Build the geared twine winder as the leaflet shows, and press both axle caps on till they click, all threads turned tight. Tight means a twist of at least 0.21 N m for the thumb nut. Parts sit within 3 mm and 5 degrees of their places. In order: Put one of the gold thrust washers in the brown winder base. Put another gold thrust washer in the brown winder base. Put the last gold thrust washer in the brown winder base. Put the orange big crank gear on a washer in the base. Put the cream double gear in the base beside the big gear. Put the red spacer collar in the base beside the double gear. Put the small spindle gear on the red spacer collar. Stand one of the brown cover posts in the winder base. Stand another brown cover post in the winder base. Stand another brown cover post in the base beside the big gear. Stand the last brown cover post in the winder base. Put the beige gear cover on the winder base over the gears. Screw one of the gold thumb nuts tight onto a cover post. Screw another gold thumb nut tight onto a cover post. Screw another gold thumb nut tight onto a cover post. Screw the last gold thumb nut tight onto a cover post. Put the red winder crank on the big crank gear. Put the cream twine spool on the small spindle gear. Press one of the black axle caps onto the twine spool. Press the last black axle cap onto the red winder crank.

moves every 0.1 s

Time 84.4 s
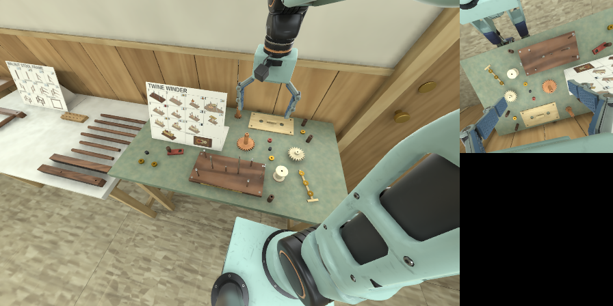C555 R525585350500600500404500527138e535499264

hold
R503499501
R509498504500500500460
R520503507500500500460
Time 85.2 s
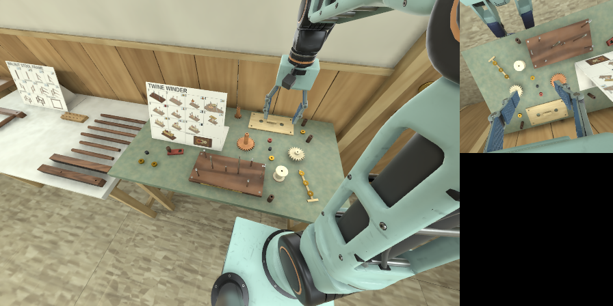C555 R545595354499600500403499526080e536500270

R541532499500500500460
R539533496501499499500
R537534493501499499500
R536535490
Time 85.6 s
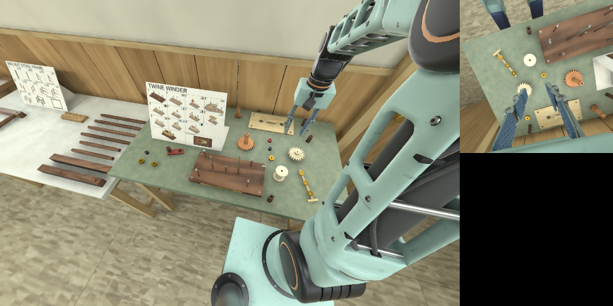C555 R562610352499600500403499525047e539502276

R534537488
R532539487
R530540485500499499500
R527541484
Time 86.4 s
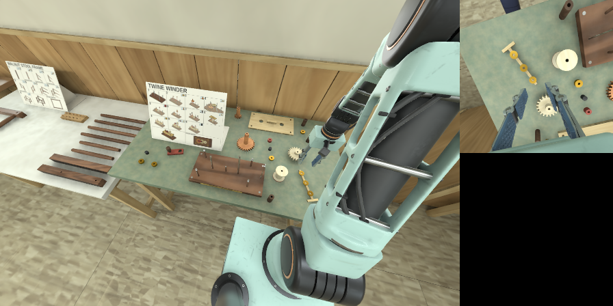C555 R585647339500600500403500523047e549510292

R508536492
R504526495
R502518498
R500510500
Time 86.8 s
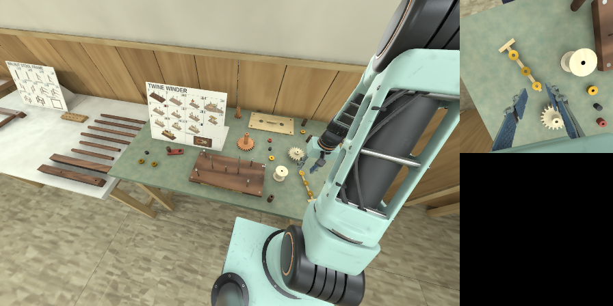C555 R587658337500600500403500523047e554515299

R500504500
R500502500
hold
hold
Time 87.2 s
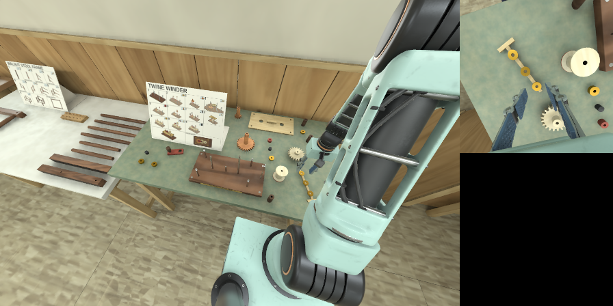C555 R587659337500600500403500523047e555516300

hold
R500504500
R500509501
R500513501
R500515501e504509510
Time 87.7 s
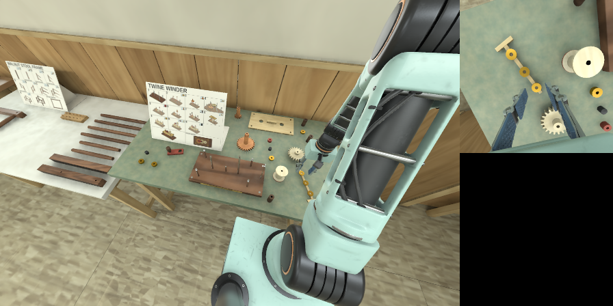C555 R587662338500600500403500523047e556517302

R500512500e503507508
R500508501501500500500e503504505
R500504500e502502502
hold
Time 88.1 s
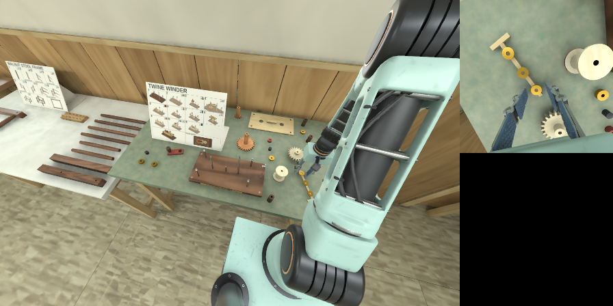C555 R587666338500600501403500523047e557520305

R500501500
R500500500500500500460
R500500500500500500460
R500500500500500500460
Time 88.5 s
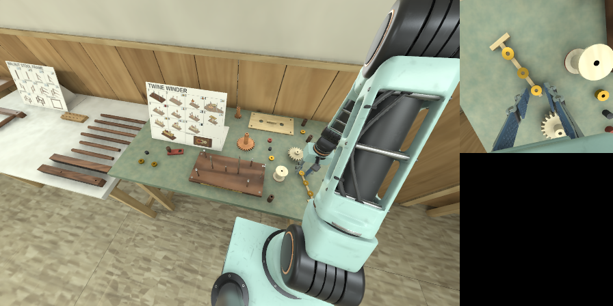C555 R587666338500600501403500523034e557520305

R500500500500500500460
hold
hold
hold
hold
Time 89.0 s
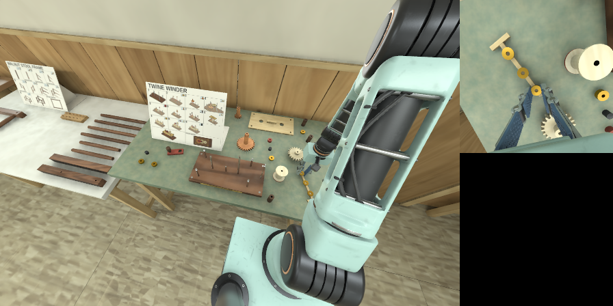C555 R587666338500600501403500523023e557520305

R500493500
R499485500
R493477500500499500500
R486471501500497500500
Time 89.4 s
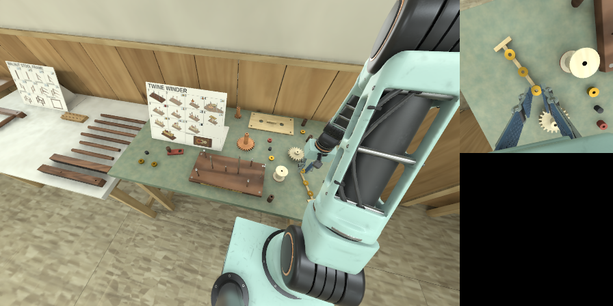C555 R585658338500600501402500522023e554516301

R475468501499494500500
R465469501499493500500
R458470502499492500500
R456472502500491501500
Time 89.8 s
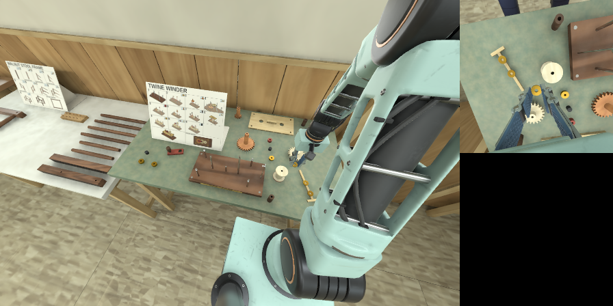C555 R569645339501600501401500511023e544508290

R456474502500491501500
R455475502499492501500
R454477502499492501500
R454478503500491500500
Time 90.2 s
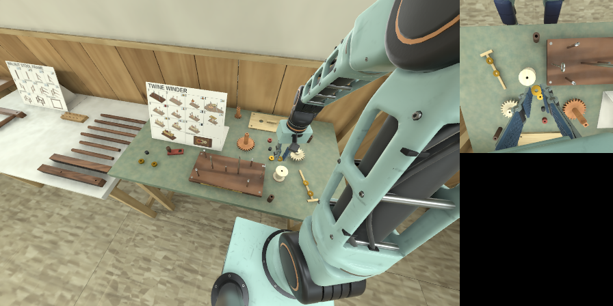C555 R549634339500600501400500498023e537503279

R452479503500491500500
R451480503500491501500
R452482503500492501500
R452483502499492501500
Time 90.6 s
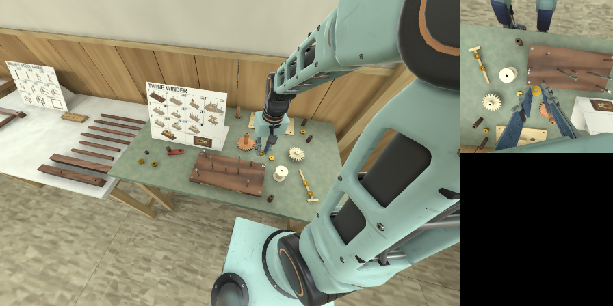C555 R528625340500600501401500484023e534501272

R450484502499491501500
R450486503500491501500
R450488503500492501500
R450490503500492501500
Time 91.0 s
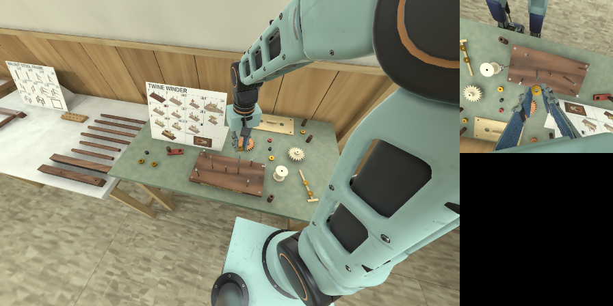C555 R506619341500600500404500472023e530501271

R450495503500491501500
R450500503500491501500
R451508503500492500500
R454516502500492501500
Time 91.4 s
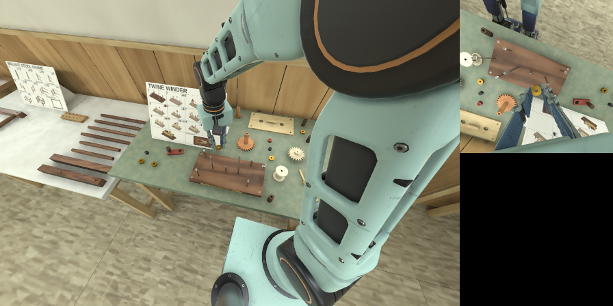C555 R484621343500600500409500459023e523504277

R467524502501494501500e479510516
R481527501501497501500
R492522500
R498514500
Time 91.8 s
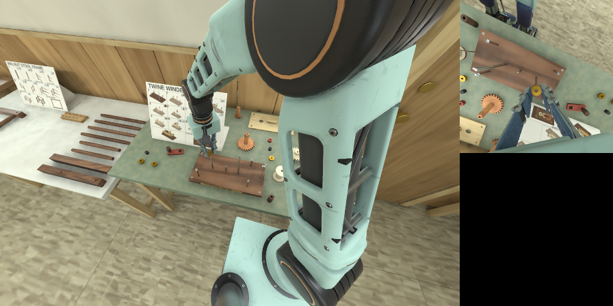C555 R476631343500600500410500456023e515508284

R500507500
R501504500
hold
R501501501
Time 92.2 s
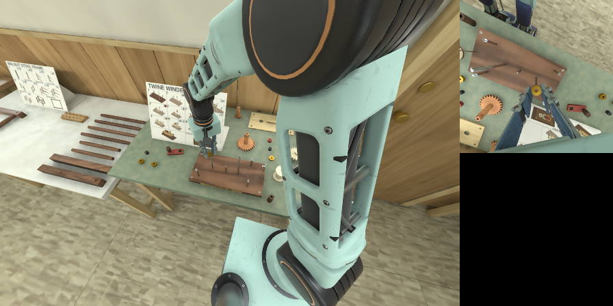C555 R476632343499600500410500456023e515508285

hold
R500500500
hold
hold
R500503500500499500500
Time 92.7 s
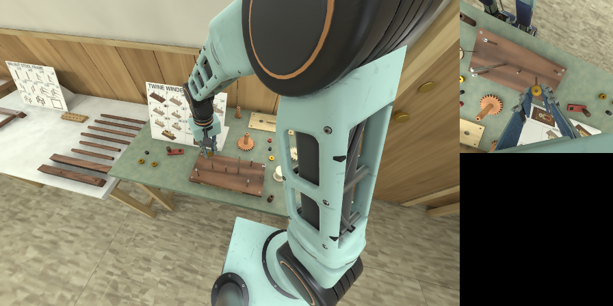C555 R477633343499600500410500456023e515508285

R500505499
R500507499
R500508499
R500511500
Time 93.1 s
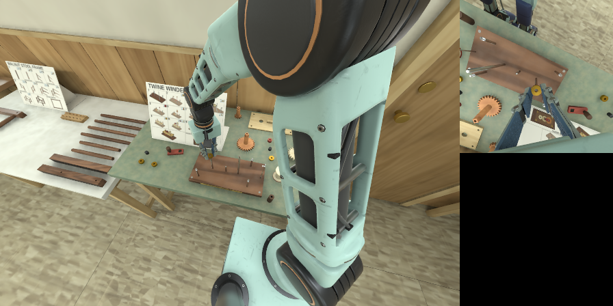C555 R476635343499600500411500455023e514509286

R500515500
R500525499
R500533500
R500537500
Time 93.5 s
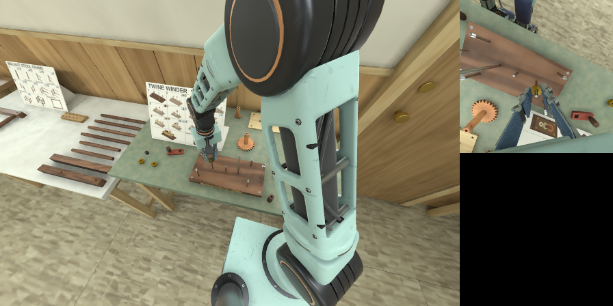C555 R477646343500600500411499455023e511513291

R500537500
R500531500
R500524500
R500516500
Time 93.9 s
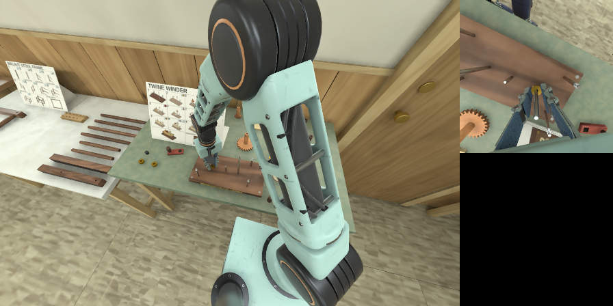C555 R477660343500600500411500455023e506519298

R500509500
R500504500
hold
hold
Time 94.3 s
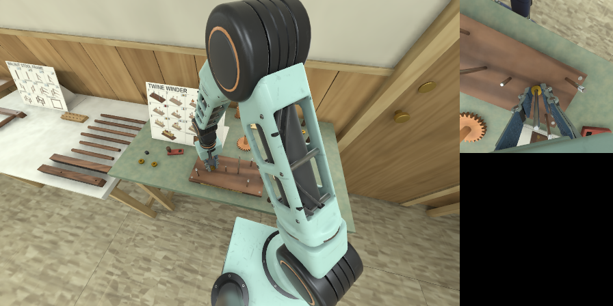C555 R477662343499600500411500455023e506521300

R500500499500500500512
hold
R500500500
hold
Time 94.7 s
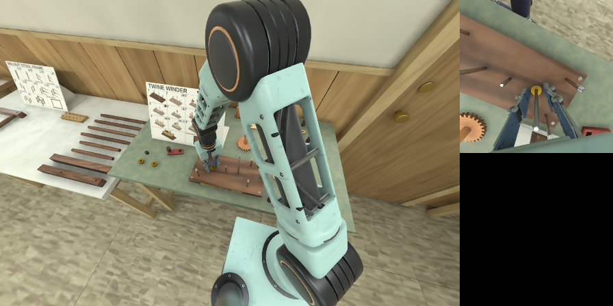C555 R477662343499600500411500455035e505521300

R500499500
R500493500
R500484500
R500470500
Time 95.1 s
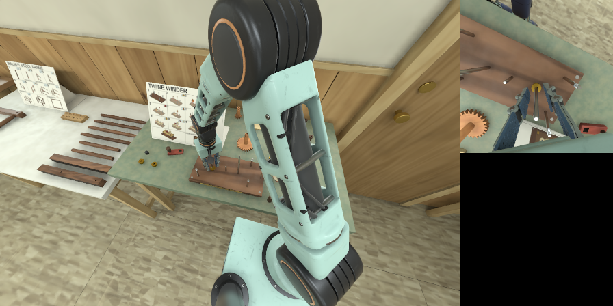C555 R477657342499600500411500455035e507519298

R500458500
R501451500
R502448500
R509450502
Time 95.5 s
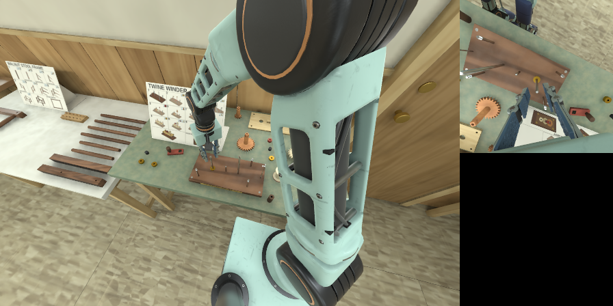C555 R477635343499600501411500455035e514510287

R519455504499500499512
R533465506
R543474506
R549484505
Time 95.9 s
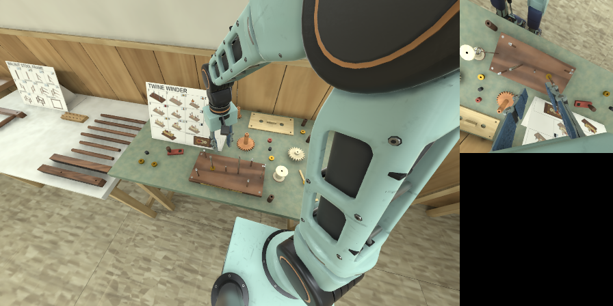C555 R493621345499600500411500455047e523504279

R550491504
R553496501
R553500499
R551503498
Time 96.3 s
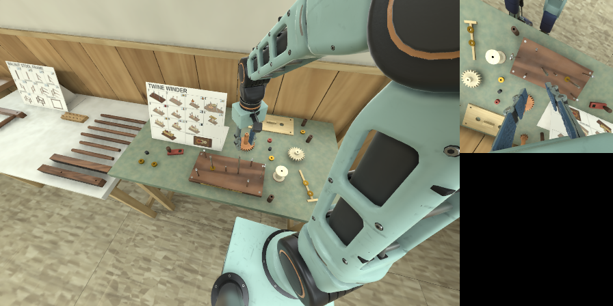C555 R516620345499600500411499455047e531502274

R552506497
R552508495
R550510493
R550512491
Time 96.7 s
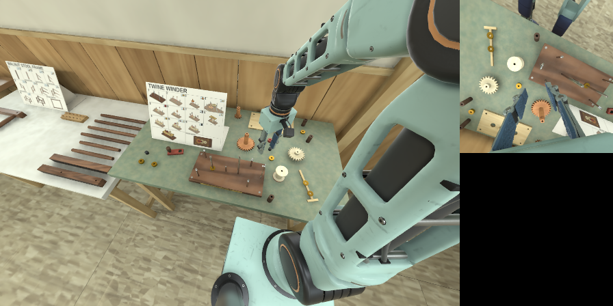C555 R538624343499600500411499455047e536501272

R550514489
R548515488
R547517487
R546519486
